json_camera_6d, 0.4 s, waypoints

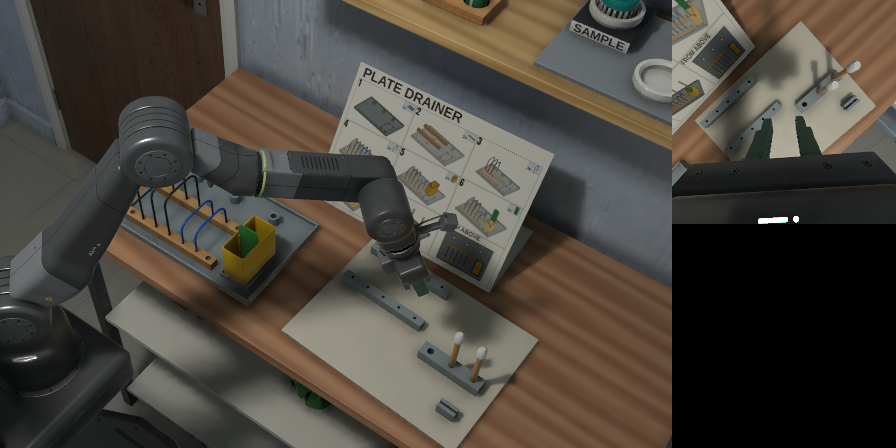R 146 101 1522, 30 54 79, 25 75 -61, 29. Base. Camera 1429, 4 -64 -77
{"arm": {"position": [0.146, 0.101, 1.522], "rotation": [0.921, -0.378, -0.093, 0.247, 0.752, -0.611], "gripper": 0.029}, "base": [0.000, 0.000, 0.000]}

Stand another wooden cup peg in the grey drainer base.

{"arm": {"position": [0.222, 0.169, 1.496], "rotation": [0.930, -0.345, -0.127, 0.198, 0.761, -0.618], "gripper": 0.029}, "base": [0.000, 0.000, 0.000]}
